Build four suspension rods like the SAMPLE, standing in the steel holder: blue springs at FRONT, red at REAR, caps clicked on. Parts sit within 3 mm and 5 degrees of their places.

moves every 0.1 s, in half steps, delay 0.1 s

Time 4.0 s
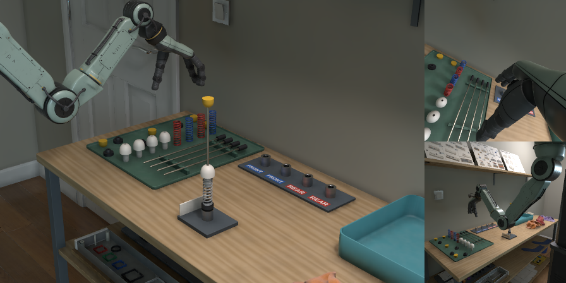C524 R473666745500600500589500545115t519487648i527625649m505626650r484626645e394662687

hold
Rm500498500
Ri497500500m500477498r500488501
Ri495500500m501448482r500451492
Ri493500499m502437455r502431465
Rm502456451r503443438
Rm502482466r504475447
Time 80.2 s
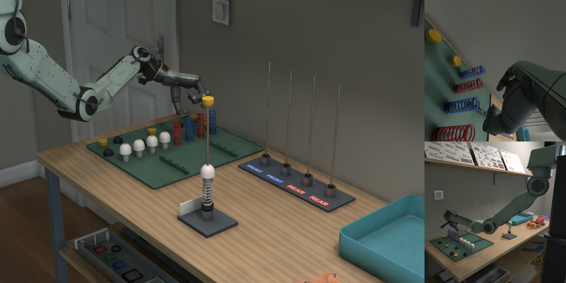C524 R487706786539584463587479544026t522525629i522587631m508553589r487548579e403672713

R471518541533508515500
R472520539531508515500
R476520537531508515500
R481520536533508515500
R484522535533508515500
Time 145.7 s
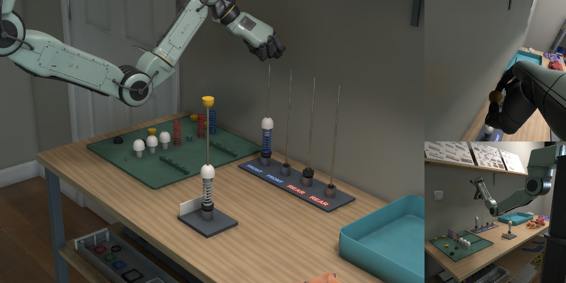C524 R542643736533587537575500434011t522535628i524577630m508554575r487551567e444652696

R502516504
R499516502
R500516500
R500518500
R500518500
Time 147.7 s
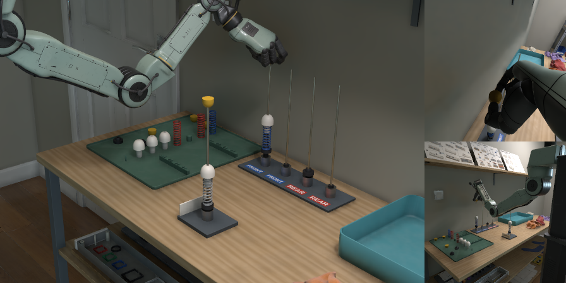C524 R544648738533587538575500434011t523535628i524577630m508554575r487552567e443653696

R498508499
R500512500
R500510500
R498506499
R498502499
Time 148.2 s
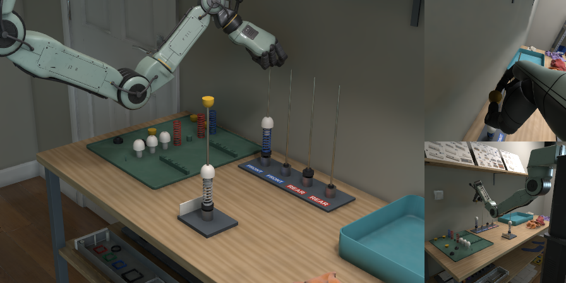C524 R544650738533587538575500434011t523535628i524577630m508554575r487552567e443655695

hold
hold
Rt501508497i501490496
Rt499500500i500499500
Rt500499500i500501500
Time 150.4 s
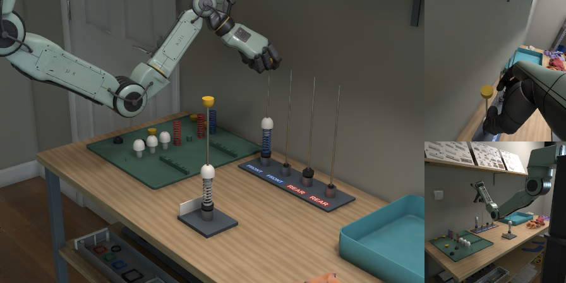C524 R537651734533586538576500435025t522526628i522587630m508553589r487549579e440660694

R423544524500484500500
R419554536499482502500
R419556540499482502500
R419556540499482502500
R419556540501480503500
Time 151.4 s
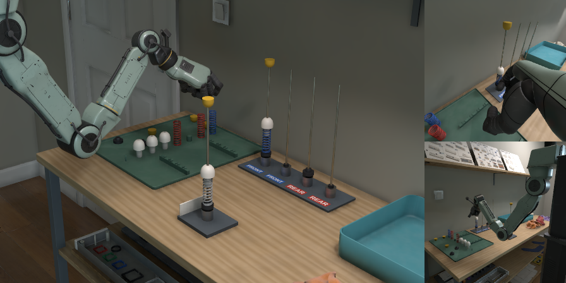C524 R491680751519587546593500463025t522526628i522587630m508553589r487549579e408688686

R419554540500480500500
R419554540500480500500
R420556539502482501500
R420556539502482501500
R419554540500480500500
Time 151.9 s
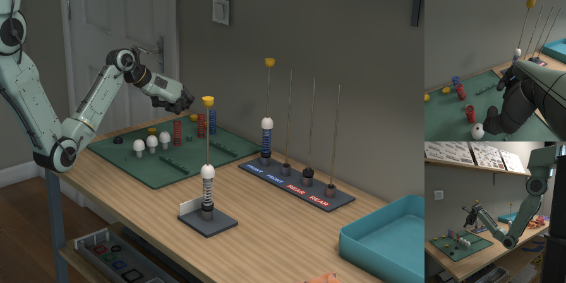C524 R468695762510586549598499480025t522526628i522587630m508553589r487549579e392695678

R419554540500480500500
R421554541502482501500
R421556541501482503500
R420556539501480503500
R420554539502480501500
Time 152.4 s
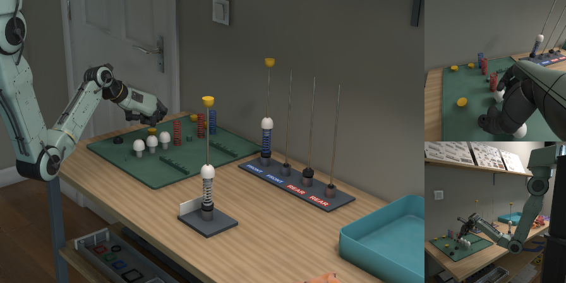C524 R444711774501587550600500498025t522526628i522587630m508553589r487549579e382699671

R420554539500482500500
R425550537500482500500
R435544534502484501500
R453532524502488501500
R472520513
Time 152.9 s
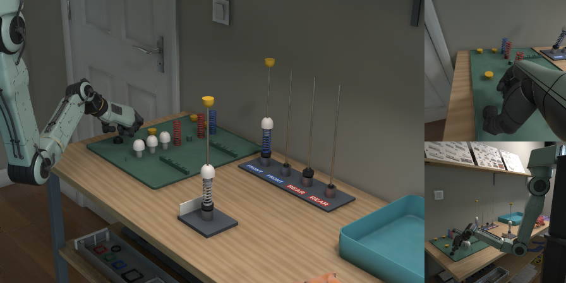C524 R423725783493587549599499514025t522526628i522587630m508553589r487549579e376700667

R487508506502496501500
hold
R501498498499500502500
hold
R502500501
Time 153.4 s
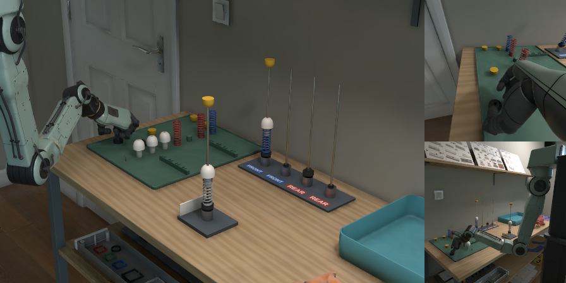C524 R421726784492586550599500517025t522526628i522587630m508553589r487549579e376701666

R502502501
R500508500
R500516500
R500526500
R500530500
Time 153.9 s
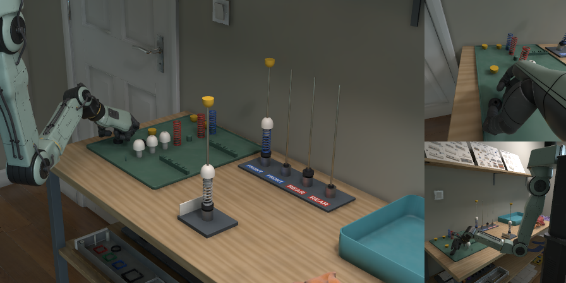C524 R421729785491587549599500517025t522526628i522587630m508553589r487549579e376701666

R500528500
R500520500
hold
R500502500
hold
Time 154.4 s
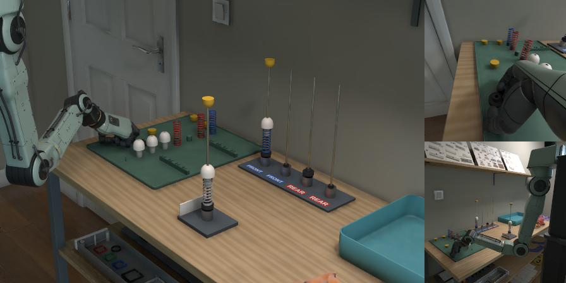C524 R421734784492587549599500517025t522526628i523587630m508553589r487549579e375701665

hold
Rt500502500i500499500
Rt500505500i500496500
hold
Ri500496500
Rt500502500i501496500
Ri501496500
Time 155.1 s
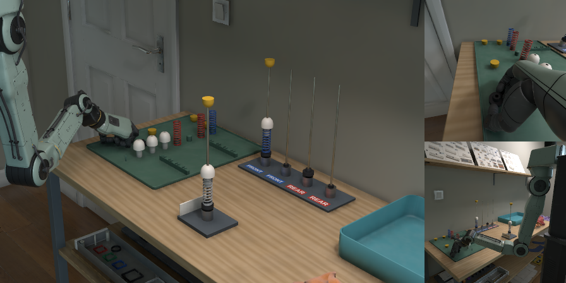C524 R421734784492587549599500517018t522530628i523583630m508553589r487549579e375701665

Rt500502500i500496500
Rt500503500i500499500
Rt500501499i500499499
Rt500503498i500496498m500500497r500500497
R500498500t500505498i501493498m500500496
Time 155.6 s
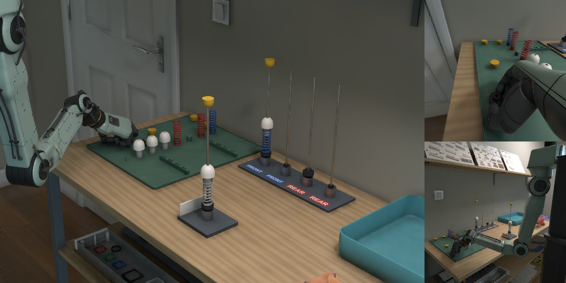C524 R421734784492587549599500517015t522532628i523580630m508553589r487549579e375701665

R500486500m500500496r500500496
R503472499t501506498i501493498m500500496r500500497
R511454490500502500500t501507498i501493498m500500496r500500497
R525442480500504500500m500500496r500500497
R545440465500508500500i501492497m500500496r500501497
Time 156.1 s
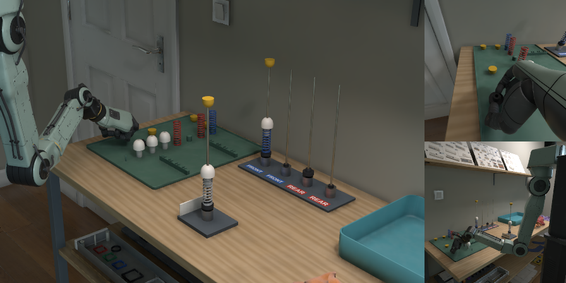C524 R423726783492586550599500515013t523533628i523579630m508553582r487549573e376701666

R563446451500510500500
R572448444500512500500m500500497r500501497
R573448443500514500500
R572448444498512499500m500501498r500501497
R572448444497512501500
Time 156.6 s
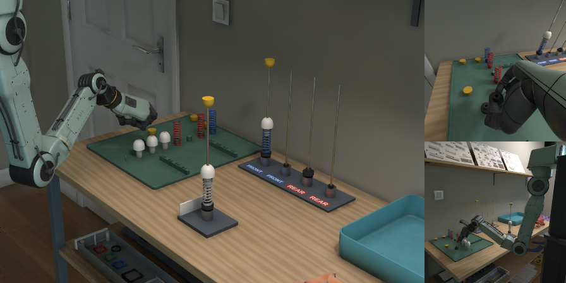C524 R441711769497586551600500505013t523533629i523579630m508553577r487550569e379701665

R574448445499514502500
R575446444500514500500
R575446447498514499500
R577448448498514499500
R578448450498512499500
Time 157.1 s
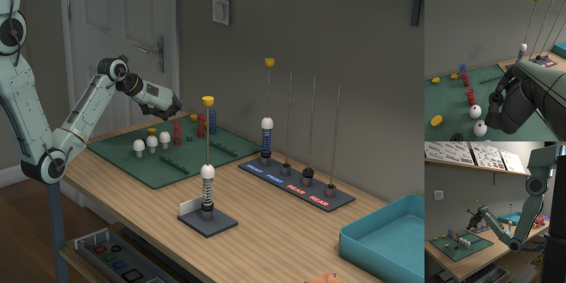C524 R463696754503586550600501493014t523533629i523579630m508554576r487551568e386699668

R579448452500512500500
R580448454500514500500
R580448454498514499500
R582448455498512499500
R582450458498512499500
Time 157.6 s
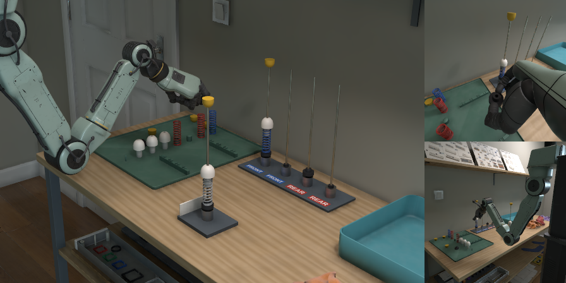C524 R485682741509586550598501481014t523533629i523579630m508554576r487551568e401694674

R585450462500512500500
R586450463500512500500
R586450463498514499500
R587450466499514497500
R588450467501512498500
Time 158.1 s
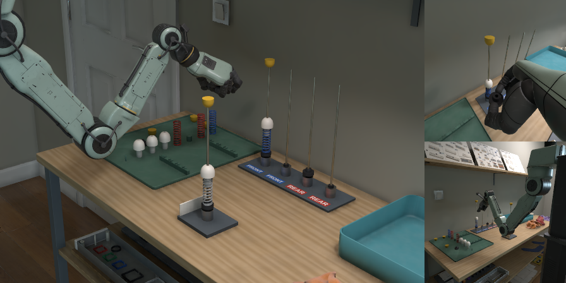C524 R510668731514587548595501470014t523533629i523579630m508554576r487551568e420684678

R588452467500512500500
R588452467500512500500
R588452467499512497500
R587450469499512497500
R586452468501512498500
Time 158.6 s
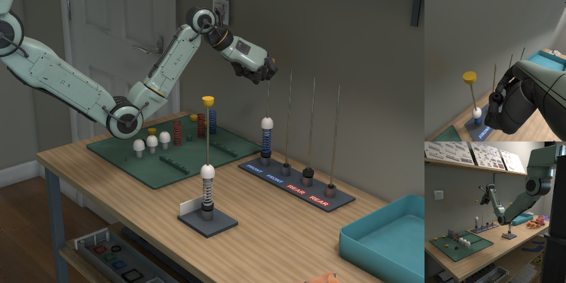C524 R535655722519587546592502460014t523533629i523579630m508554576r487551568e439670679

R582456470501512498500
R572460473499512497500
R553470482499508497500
R530482491
R511492498499502497500
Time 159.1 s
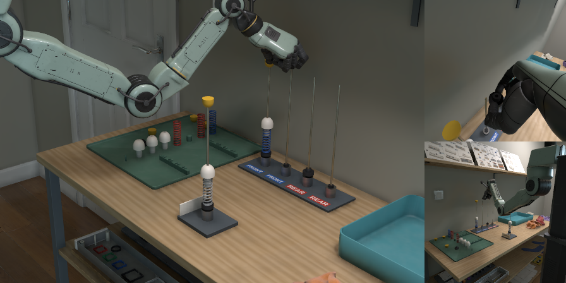C524 R554644715522587545588502452014t523533629i523579630m508554576r487551568e452654678

R503498499
R499502502500502500500
hold
hold
R507504512
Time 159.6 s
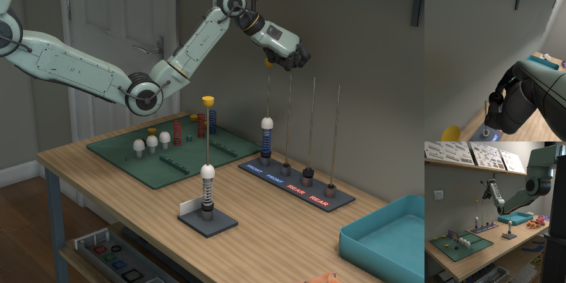C524 R555643715523587544587501451014t523533629i523579630m508554576r487551568e453652679

R513506520499500497500
R515510524t499506498m500500499r500501500
R512512525
R507514514
R502514504
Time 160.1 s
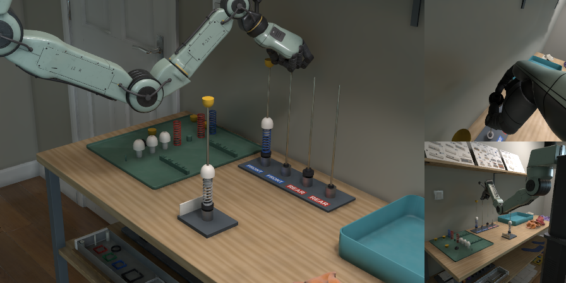C524 R558646721524587544587500451014t522533629i523579630m508554576r487552567e453651681

R500516500
R500520500
R500536500
R500554500
R500576500
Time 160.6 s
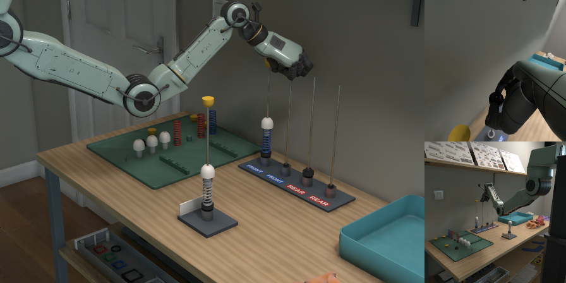C524 R559654721524587544587500451014t522533629i523579630m508554576r487552567e451654680

R500596500
R500606500
R500606500
R498608499
R498606499
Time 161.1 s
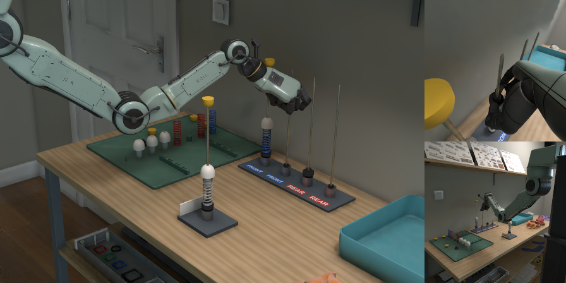C524 R559681721524587544587501451014t521533629i523579630m508554576r487552567e444665677

R500606500
R501606498
R498606499
R498598499
R500580500
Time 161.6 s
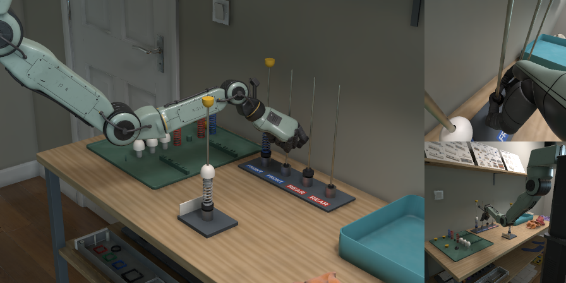C524 R559711721524587544587501451014t521533629i523579630m508554576r487552567e438672675

R500558500
R500538500
R500524500
R500512500
hold
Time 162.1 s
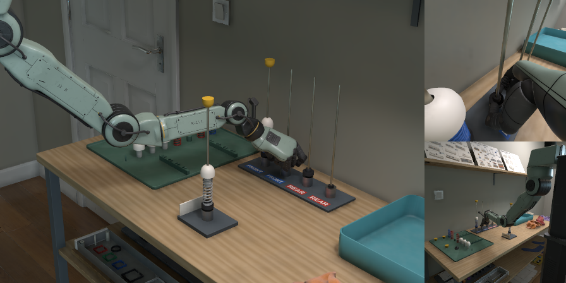C524 R559724721524586544587500451014t521533629i523579630m508554576r487552567e437673675

hold
Rt501503499i501496498
Rt499500500i500499500
Rt500499500i500501500
hold
Rt500499500i500501500
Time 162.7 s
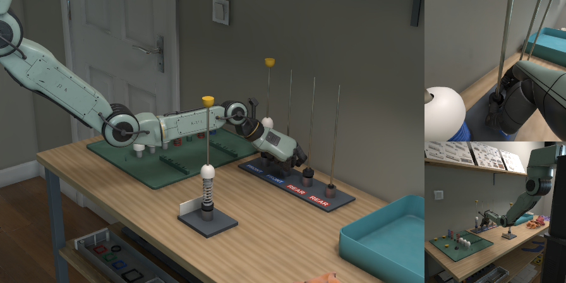C524 R559724721524586544587500451015t522532629i523580631m508554576r487552567e437673675

Rt500498500i500501500
Rt500494500i499505499m500500501r500500501
Rt500491502i499508500m500499506r500498505
Rt500495500i499506500m500498509r500497508
Ri500502500m500498509r500497508
Rm500500507r500499506
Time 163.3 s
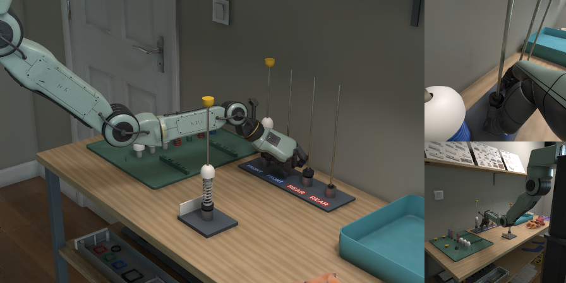C524 R559724721524586544587500451026t522525630i522587630m508553579r487550571e437673675

Rm500501505r500500504
hold
hold
R491500492t501501500i500499500
R479498481t501504499i500497499m500500499r500500499
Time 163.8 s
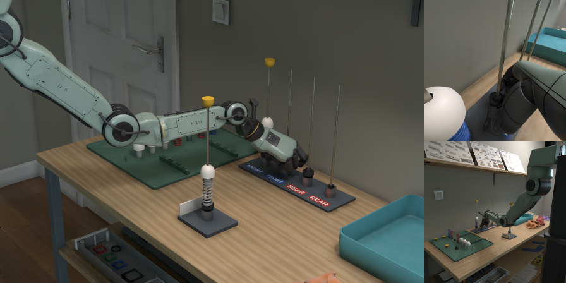C524 R559724721524586544587500451026t522524629i522587630m508553589r487549579e437673675

R461496475t500501500i500499500m500500501r500500501
R447494479m500500501
R438488507503498499500
R433480540
R432476561503498499500
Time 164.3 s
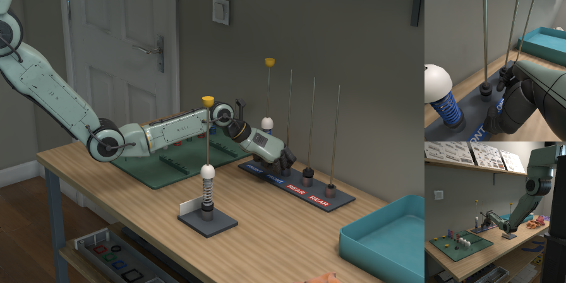C524 R549723716525586544587500451024t522526629i522586630m508553590r487549580e426683670

R430472571504498498500
R427470574
R427470574503496499500
R427470574503496499500
R428472574503498499500
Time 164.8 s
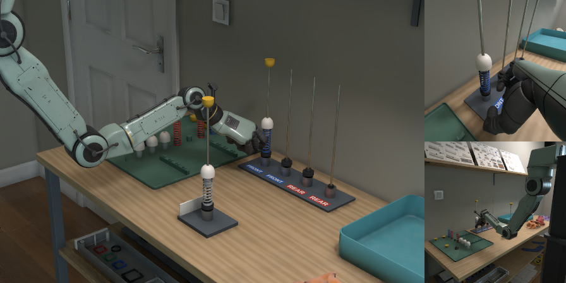C524 R527714735526584548588500453024t522526629i522586630m508553590r487549580e413689675

R429472576506498499500
R431476579506496499500
R436480583503496499500
R440484588503496499500
R447492592504498498500
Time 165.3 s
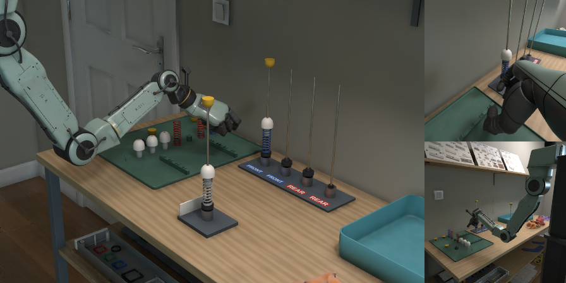C524 R510707754526582551589500454024t522526629i522586630m508553590r487549580e405690681

R455498595504498498500
R462504599503496499500
R469510599504496501500
R477514590
R485516578504498498500
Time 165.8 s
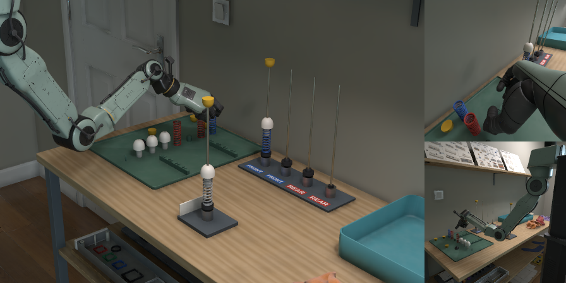C524 R495707783526580554590500456024t522526629i522586630m508553590r487549580e403685694

R492514557
R495508533
R498502513
R499500504
R500500500
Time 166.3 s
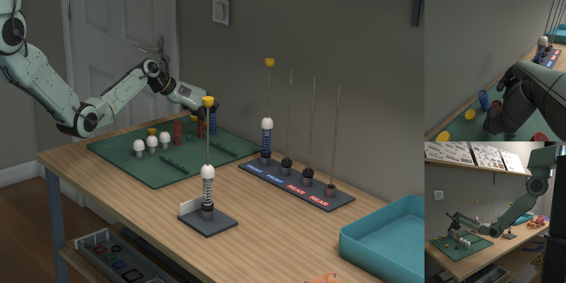C524 R493710797527579555590500457024t522526629i522586630m508553590r487549580e404680702

hold
R501502498
R500508500
R500516500
R500526500
R501532498
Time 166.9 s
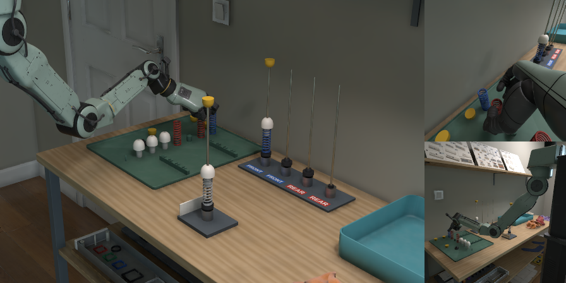C524 R493712797526579556590500457024t522526629i522586630m508553590r487549580e404680702

R501528498
R500518500
R500510500
hold
hold
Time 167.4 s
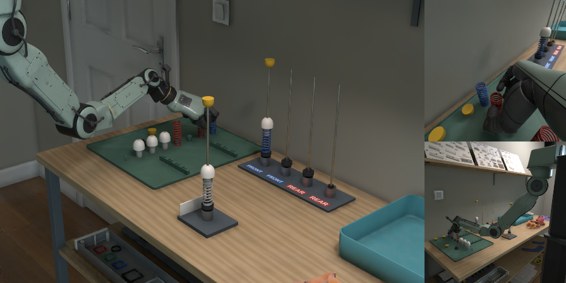C524 R493718797527579556590500457024t522526629i522586630m508553590r487549580e404680702

hold
Rt500503500i500497500
Rt500505500i500495500
hold
Rt500503500i500495500
Rt500502500i500495500
Rt500502500i500495500
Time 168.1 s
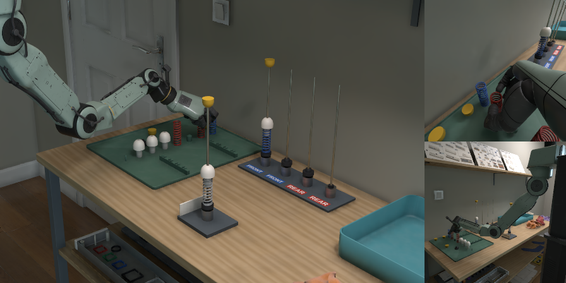C524 R493718797527579556590500457017t522531629i523581630m508553590r487549580e404680702

Rt500503500i500495500
Rt500503500i500495500
Rt500500499i500499499m500500499r500500499
Rt501503498i501497498m500500497r500500497
Rt501506497i501494497m500499496r500500496
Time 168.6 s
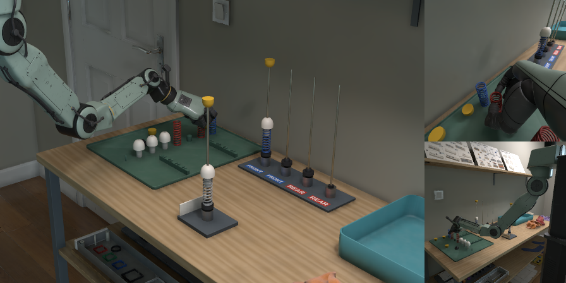C524 R493718797527579556590500457012t522532629i523576631m508553590r487549580e404680702

Rm500500496r500500496
R500492500t500506498i501492497m500500496r500500497
R500480500m500500496r500500497
R502458497m500500496r500500497
R503432492m500500496r500501497
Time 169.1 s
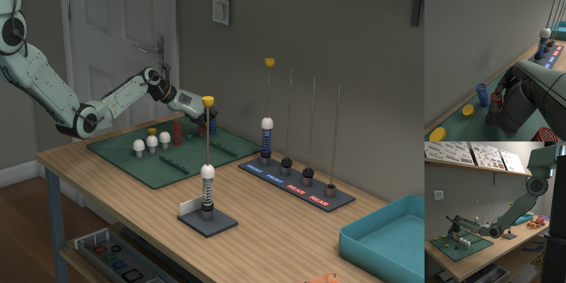C524 R493716797527579556590500457010t522535628i523576631m508552583r487549574e404680702

R511420476500504500500m500500496r500501497
R523422450500506500500
R533430431500508500500m500501497r500501497
R538440420500510500500
R540446416500510500500
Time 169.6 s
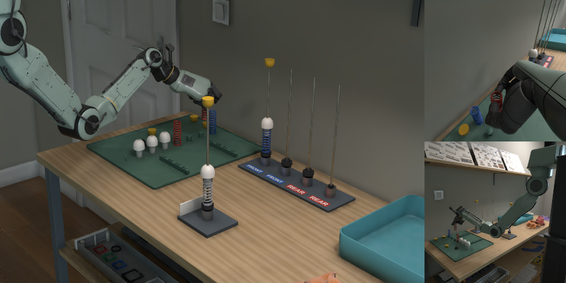C524 R498696787529578555588500453010t522535628i523576631m508553578r487550570e406681699

R540446416498510499500m500501499r500501499
R540444416497512501500
R540444416499512502500
R545444417500510500500
R546444418498510499500
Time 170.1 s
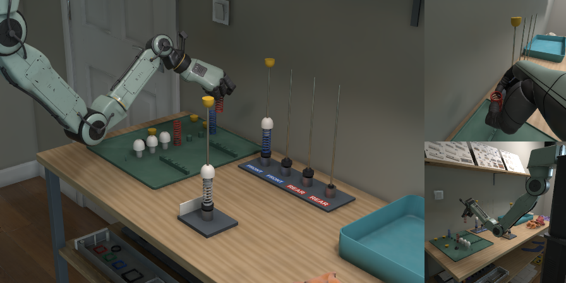C524 R508682766534579552584500446011t522535628i523576631m508554576r487552568e412682693

R547444421498512499500
R549444425500512500500
R553444427500510500500
R555444426498510499500
R557442427498512499500
